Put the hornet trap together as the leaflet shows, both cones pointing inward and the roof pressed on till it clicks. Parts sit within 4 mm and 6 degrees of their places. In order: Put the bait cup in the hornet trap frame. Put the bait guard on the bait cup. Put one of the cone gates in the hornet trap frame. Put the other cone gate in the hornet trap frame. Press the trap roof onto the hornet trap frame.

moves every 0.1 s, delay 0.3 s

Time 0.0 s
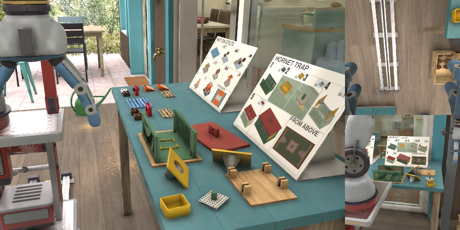C520 R454545366500600500596500527126t518426647i518574647m482574647r482426647e399436428

hold
B496500504
B486500516
B473500532
B461501546
B451503557
B445505565
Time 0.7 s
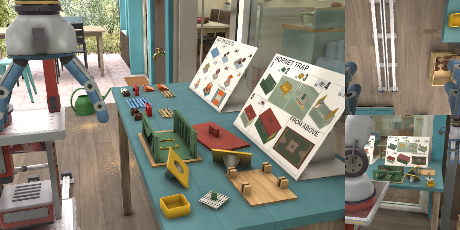C520 R458545373500600500596500530126t518426647i518574647m482574647r482426647e400436431

B443507570
B444510570
B448513566
B455514559
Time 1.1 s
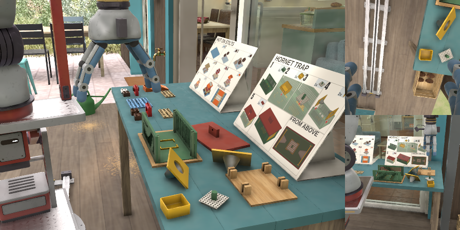C520 R478545415499600500589500546126t518426647i518574647m482574647r482426647e410436459

B465513548
B476510535
B487506519
hold
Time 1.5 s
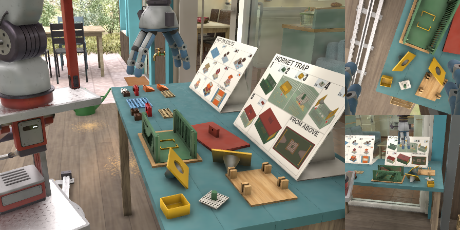C520 R495545465499600500578501562126t518426647i518574647m482574647r482426647e419436496

hold
hold
hold
hold
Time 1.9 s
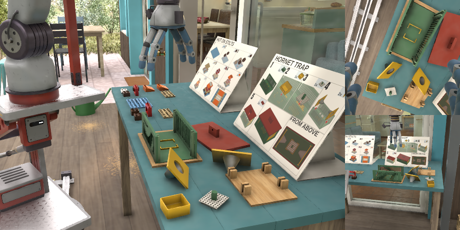C520 R498545478500600500575501566126t518426647i518574647m482574647r482426647e422436509

R501505489t500503500i500497500m500497500r500503500
R501511477500501500500t500507500i500494500m500494500r500506500
R502518463500503500500t500509500i500491500m500491500r500509500
R503523454500505500500t500510500i500490500m500490500r500510500
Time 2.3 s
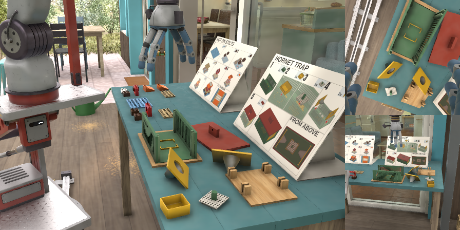C520 R498545477500600500575500566126t518426647i518574647m482574647r482426647e422436509

R504528448500507500500t500509500i500490500m500490500r500510500
R503529448499508500500t500507500i500490500m500490500r500510500
R503531448499508500500t500505500i500489500m500489500r500511500
R504533448499508499500t500505500i500489500m500489500r500511500
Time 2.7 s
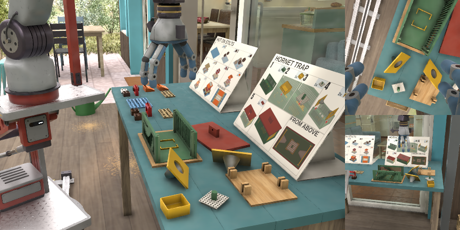C520 R500554460499600501579500562108t518438647i518562647m482562647r482438647e428441501

R504535449499508499500t500506500i500489500m500489500r500511500
R503536451499508500500t500507500i500496500m500496500r500504500
R503539454500507500500t500508500i500496500m500496500r500504500
R503542457500507499500t500508500i500496500m500496500r500504500
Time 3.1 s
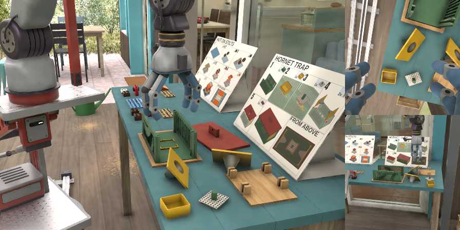C520 R501567437500600500586500552087t518446647i518549647m482549647r482451647e437451486

R502545464499507499500t500501499i500492499m500492499r500508499
R501546472499506500500t500516498i500471494m500471494r500529494
R501538483t500499500i500500499m500500499r500500499
R501528492499501500500t500499500i500508501m500508501r500492501
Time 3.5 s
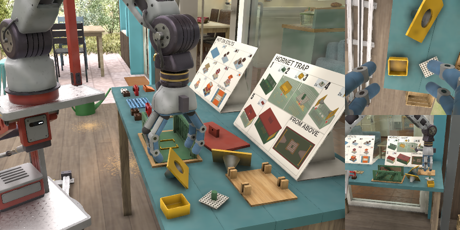C520 R503585417500600501591500542071t518456647i518543647m482543647r482457647e445466471

R501514499t500502500i500508502m500508502r500492502
Rt500503500i500503501m500503501r500497501
Rt500499500i500503500m500503500r500497500
R500500500i500504500m500504500r500496500
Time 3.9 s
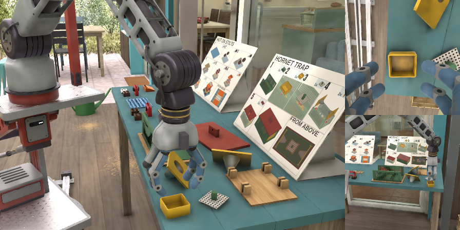C520 R503600411499600500592500538064t518458646i518538646m482538646r482462646e450478462

hold
hold
R500500499
hold
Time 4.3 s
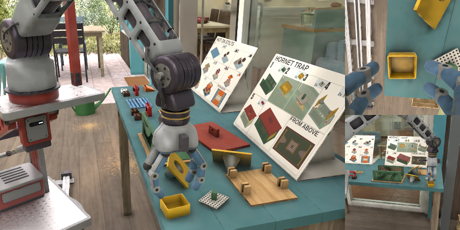C520 R503600411500600500592500538066t518459646i518541646m482541646r482459646e450478462

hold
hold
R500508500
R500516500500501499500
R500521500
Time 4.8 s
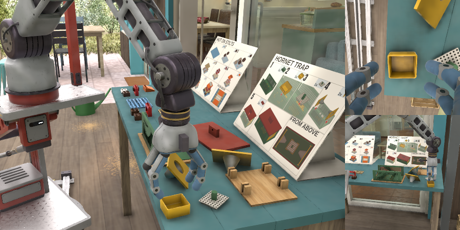C520 R503600411500600500592500538067t518459646i518541646m482541646r482459646e450479462

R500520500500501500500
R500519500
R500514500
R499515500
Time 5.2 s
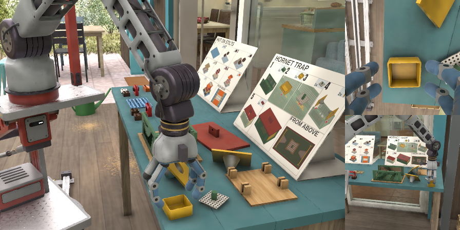C520 R503607411500600500593500537067t518459646i518541646m482541646r482459646e451482461

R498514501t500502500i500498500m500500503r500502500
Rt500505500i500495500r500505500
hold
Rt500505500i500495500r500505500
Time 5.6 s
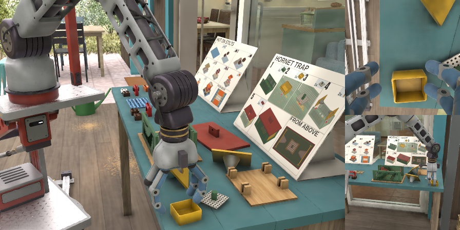C520 R504609411503600499593497537067t518459646i518541646m482540643r482459646e452484460

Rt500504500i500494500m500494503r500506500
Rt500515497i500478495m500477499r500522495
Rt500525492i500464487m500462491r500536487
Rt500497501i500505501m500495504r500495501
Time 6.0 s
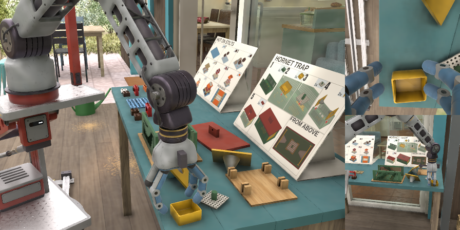C520 R504610411504600499593496537055t518465646i518536646m482539643r482464647e451483460

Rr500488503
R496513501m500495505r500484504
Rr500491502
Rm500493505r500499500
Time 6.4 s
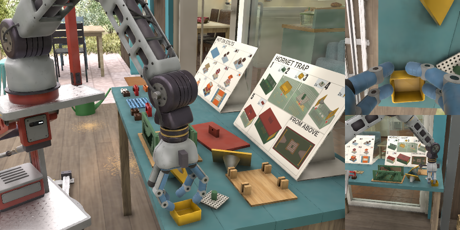C520 R504609411504600499593497537027t518476645i518519643m482537643r482476644e452483460

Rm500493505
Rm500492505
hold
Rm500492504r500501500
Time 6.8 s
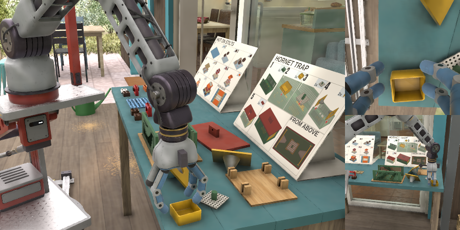C520 R504609411505600499593496537051t518467647i518533647m482537645r482464647e451483460

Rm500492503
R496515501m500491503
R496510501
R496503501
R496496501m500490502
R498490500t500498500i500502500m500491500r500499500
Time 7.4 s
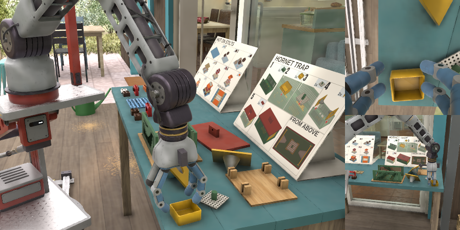C520 R504609411505600499593496537051t518467647i518533647m482536647r482466647e451483460

R505486495500498503500t500495500i500505500m500501499r500495500
R511486490500496501500t500492500i500508500m500512498r500493500
R513491488t500494500m500513498r500494500
R512495488
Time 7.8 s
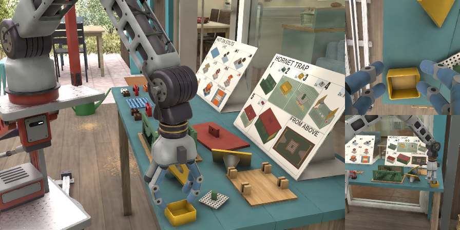C520 R503606411501600500593499537052t518466647i518534647m482528649r482466647e451482460

R508498492
hold
hold
hold
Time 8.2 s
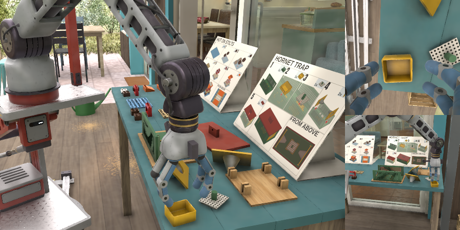C520 R508602406501600500592499540066t518459647i518541647m482540647r482459647e452484460

R498493500500499500500
R495486499500498500500
R493487498
R493495498500498501500
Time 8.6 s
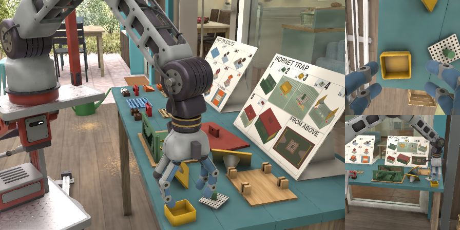C520 R509602405500600500592500540067t518459647i518541647m482541647r482459647e452485459

R496504499
R498510500
R499509500
hold
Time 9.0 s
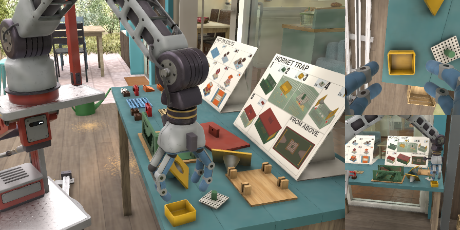C520 R506597405500600500590500543067t518459647i518541647m482541647r482459647e450482460

hold
hold
R501508500
R501516500500501500500
R500521500
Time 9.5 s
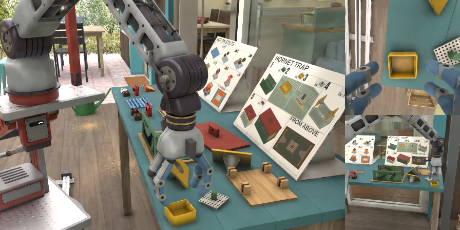C520 R506600405500600500590500543067t518459647i518541647m482541647r482459647e451483459

R500521500500501499500
R500518500
R500514500
R500509500
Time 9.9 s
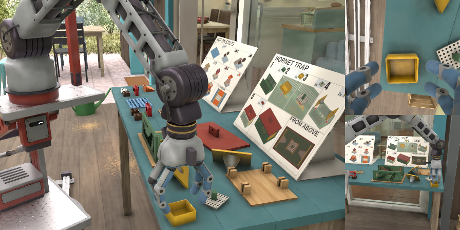C520 R506606405500600500591500542067t518459647i518541647m482541647r482459647e452487458

R500505500
hold
hold
Rt500502500i500498500m500498500r500502500
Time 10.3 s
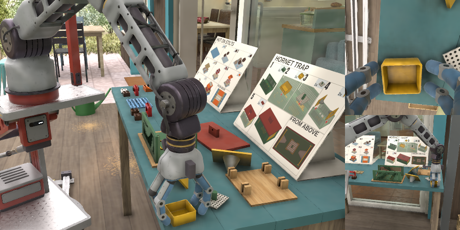C520 R506612405500600500591500542067t518459647i518541647m482541647r482459647e453490457

Rt500505500i500495500m500495500r500505500
Rt500505500
Rt500505500i500495500m500495500r500505500
Rt500504499i500495499m500494499r500505499
Rt500514497i500480496m500480495r500520496
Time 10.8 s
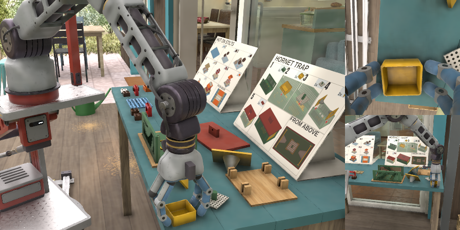C520 R506613405501600500591500542061t518462647i518539647m482538647r482462647e453490457

Rt500501500i500499500m500498500r500501500
Rt500509499i500488498m500487498r500513498
Rt500516496i500478494m500477494r500523494
Rt500514497i500480496m500479495r500521495
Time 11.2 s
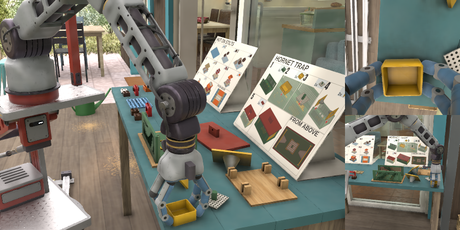C520 R506613405501600500591500542051t518466646i518534646m482534646r482466646e453490457

Rt500510498i500486498m500485497r500514497
Rt500507499i500490499m500489498r500510498
Rt500505499i500493499m500492499r500507499
R500498500t500503499i500495499m500495499r500505499
R500488502500501500500t500502500i500497500m500496500r500503500
R499477506500503500500m500497500
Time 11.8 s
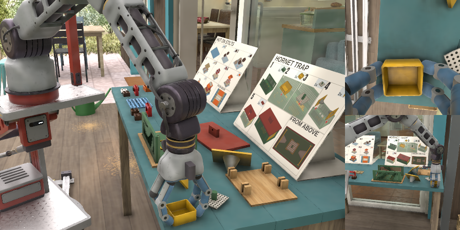C520 R506613405501600500591500542051t518467646i518534646m482534647r482467646e453490457

R498467518500509500500t500504499i500494499m500493499r500506499
R497463533500515501500t500505499i500492499m500492499r500508499
R497464545500523501500i500493499
R496470552501529500500m500493499r500507499
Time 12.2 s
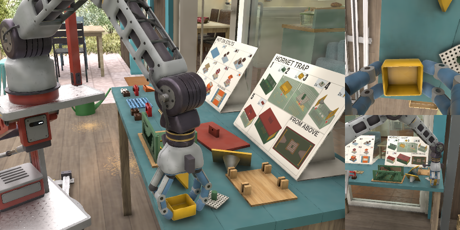C520 R506607406501600500592499540053t518466647i518535647m482534647r482465646e452486458

R494476556501531500500t500504499i500494499m500494499r500506499
R494481558501531500500i500495499
R495485559501531500500m500495499r500505499
R495488560501532500500m500494499r500506499
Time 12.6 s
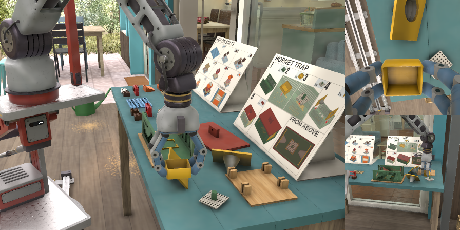C520 R504593424500600500600500508052t518466646i518534646m482534647r482466646e449469471

R494492560501532500500i500493499m500493499r500507499
R494495560501531500500t500505500i500492499m500492499r500508499
R494499561501531501500
R495504560501532501500t500505499
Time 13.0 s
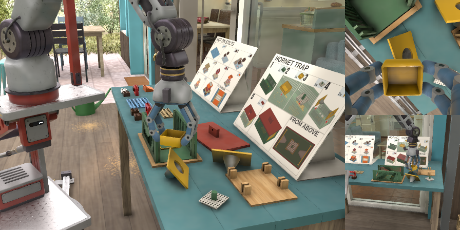C520 R502586450501600500592499461053t518466646i518535646m482534647r482466646e445456486

R495513558501532500500t500504499i500494499m500493499r500506499
R495521554501530500500t500503499i500496499m500495499r500505499
R496533541501525500500r500504500
R497542526500520500500
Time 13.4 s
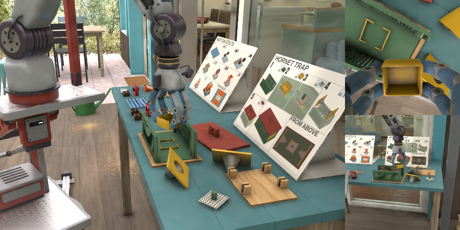C520 R499585476500600500564500423052t518466647i518534646m482534647r482466646e443450500

R498539512500512500500t500505499i500493499m500492499r500508499
R500528504t500507499i500491499m500491498r500510498
R500514500m500490498r500510498
Rt500506499m500491498
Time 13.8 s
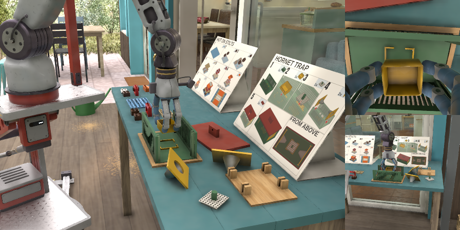C520 R497599494500600499531500405053t518466646i518534646m482534647r482465647e451454507

R500500499t500505499i500493499m500492499r500508499
Rt500504499i500494499m500493499r500507499
R500500500m500494499r500506499
Ri500495499
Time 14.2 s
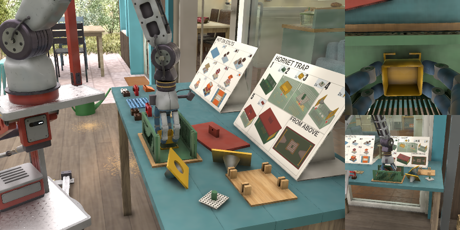C520 R497606495500600500528500404052t518466646i518534646m482534647r482466646e456459506

R501501501500501500500i500494499m500493499r500507499
R502503501t500505500i500492499m500492499r500508499
R501504501t500506500m500491499r500509499
R500505500t500506499
R500506500t500505499i500493499m500492499r500508499
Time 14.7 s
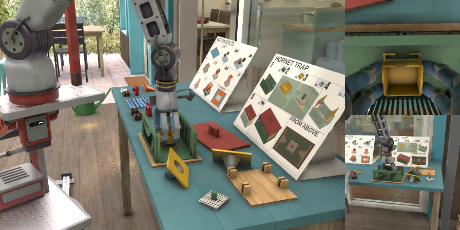C520 R497607495500600500527500404052t518466646i518534646m482534647r482466646e457459506

R501508500t500503499i500495499m500494499r500505499
R500507500i500496499m500496499r500504499
R500504500t500502500i500497500
Rt500504499i500495499m500494499r500506499
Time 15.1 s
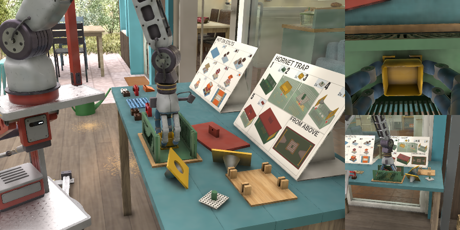C520 R497609496500600500527500404052t518466647i518534646m482534647r482466647e458460506

Rt500506499i500491499m500491499r500509499
Rt500507499i500490499m500490499r500510499
Rt500503500i500495500m500495500r500505500
Rt500499500i500501500m500501500r500499500
hold
Rt500499500i500501500m500501500r500499500
Rt500499500i500501500m500501500r500499500
Rt500498500i500502500m500502500r500498500
Rt500497500i500503500m500503500r500497500
hold
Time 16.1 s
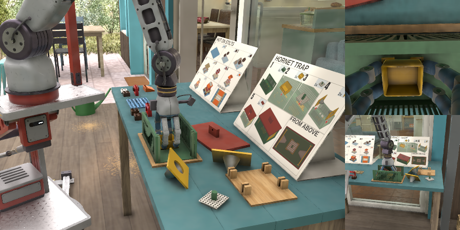C520 R497611496500600500527500404056t518464647i518536646m482536647r482464646e459462506

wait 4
R500487500t500497500i500503500m500503500r500497500
R501473497t500502500i500498500m500498500r500502500
R505462485t500506500i500494500m500494500r500506500
R510459470500501500500t500510500i500490500m500490500r500510500
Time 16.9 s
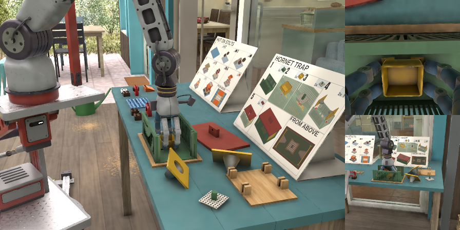C520 R497610496500600500527500404061t518462647i518539646m482538647r482462646e459462506

R514464457500505500500t500511500i500489500m500489500r500511500
R518475447500511500500t500511500i500489500m500489500r500511500
R520485442500519500500t500504500
R521490440500525500500t500511497i500484496m500484496r500516496
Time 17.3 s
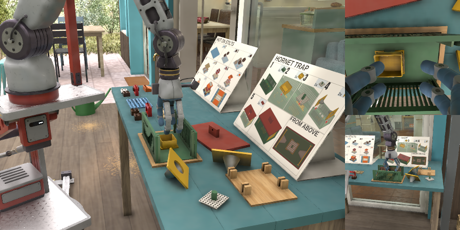C520 R501592484500600500524500403045t518470647i518531646m482530647r482469647e449453502

R521496439500528500500t500501500i500499500m500499500r500501500
R520500439500529500500t500502501i500500501m500499501r500501501
R520505440500529500500t500506499i500491498m500491498r500509498
R521509441499528500500t500520492i500471487m500470487r500529487
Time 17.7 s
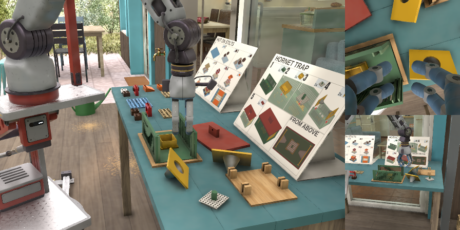C520 R509587461500600500495500400022t518480645i518518645m482518645r482482645e449456493

R520515443499526500500t500501500i500499500m500499500r500501500
R517521450500523500500t500492503i500512504m500512504r500488504
R511525466500515500500
R506523483499506499500
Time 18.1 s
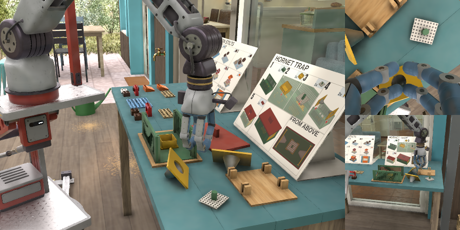C520 R519590435500600500453500412000t518491642i518504640m482506642r482494641e455469479

R502513494r500497501
R501505499
hold
Ri500500501
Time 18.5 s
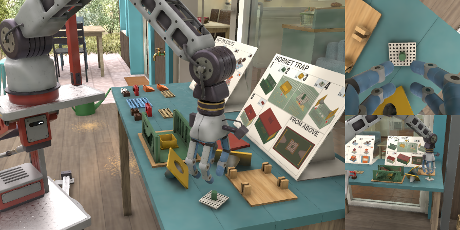C520 R523600422500600501437501422023t518481646i518520646m482519646r482481646e459484469

R500501501
R500511501
R500522502
R500526501
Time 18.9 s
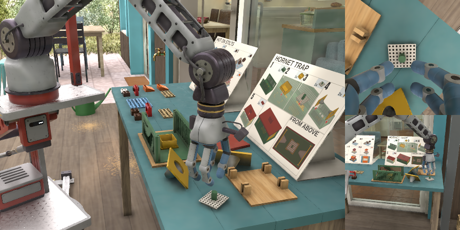C520 R523600422500600500438500422024t518480647i518520647m482519646r482480647e460484469

R500521500
R500513500
R501505500
hold
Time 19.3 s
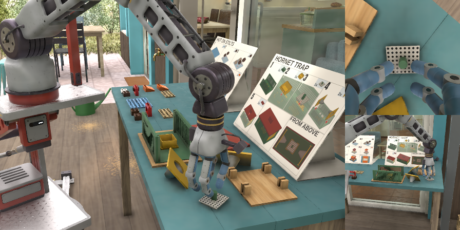C520 R523609423500600500438500422024t518480647i518520647m482519646r482480647e462488468

hold
Rt500502500i500498500m500499500r500502500
Rt500505500i500494500m500496500r500505500
hold
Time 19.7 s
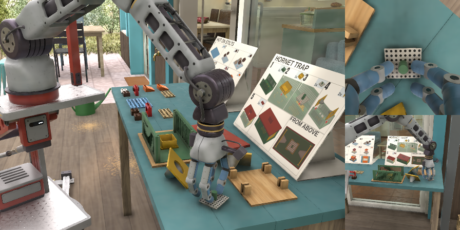C520 R523611423500600500438500422024t518480647i518520647m482519646r482480647e463491467

Rt500505500i500494500m500496500r500505500
Rt500501500i500498499m500499500r500502500
Rt500508497i500487495m500488496r500512496
Rt500516492i500476488m500477489r500523489
Rt500520490i500472485m500474486r500526485
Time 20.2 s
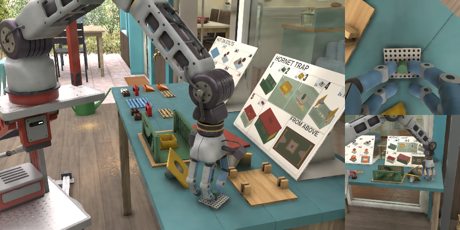C520 R523611423500600500438500422013t518486647i518515647m482516646r482485647e462491467

Rt500517492i500476488m500484492r500516491
Rt500516493i500477489m500486493r500514493
Rt500515494i500479490m500487494r500513494
Rt500514494i500480491m500488495r500512495
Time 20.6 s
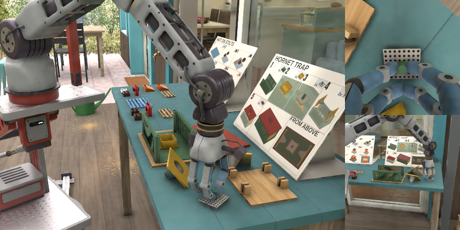C520 R523611423500600500438500422008t518488646i518512646m482506643r482495643e462491467

Rt500513495i500481492m500489496r500511495
R499498500t500511496i500484494m500493497r500508497
R499489502t500509496i500486494m500495497r500506497
R498479505500499500500t500507497i500489496m500497499r500503499
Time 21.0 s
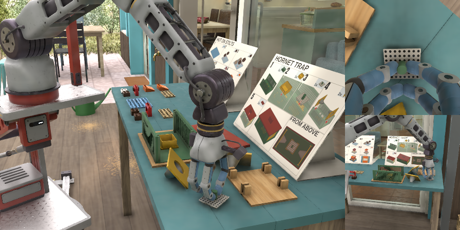C520 R523611423500600500438500422008t518488646i518512646m482506643r482495643e462491467

R495469515500495501500t500505498i500492497m500499500r500500499
R490463526500490501500t500504498i500494497m500501500r500499500
R486464537500485500500i500495498m500502500r500498500
R483470544500482500500
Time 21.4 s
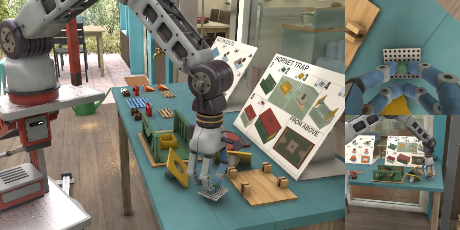C520 R522605424500600500439500421009t518487646i518512647m482507644r482494644e461487468

R481477549500481500500t500507497i500491496m500497499r500503499
R480482551501480501500t500510496i500486494m500492497r500508497
R480487553501480501500t500511495i500483493m500490496r500510496
R480490553500481500500
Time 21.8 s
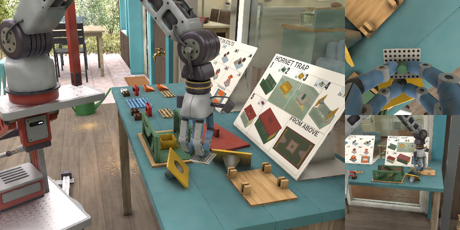C520 R516591441501600499459500409010t518487646i518513646m482509644r482492644e455469479

R479495554500481500500t500510496i500485494m500493497r500507497
R479499554501481501500i500486495m500494498r500506498
R480505553501481501500t500509497i500487495m500495498r500505498
R481511551500481500500
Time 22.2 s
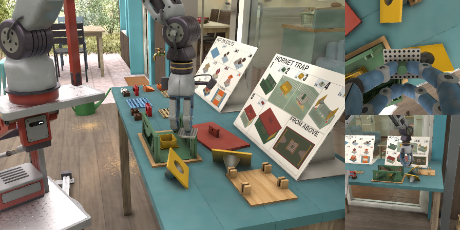C520 R505585467501600499492499400009t518488646i518512646m482506643r482494643e447453495

R483521545500484500500t500508497i500489495m500497498r500503498
R486528536501488500500t500506498i500491497m500499500r500501500
R491530522501493501500t500505498i500493497m500501500r500499500
R496523509501497500500t500504498i500494498m500501501
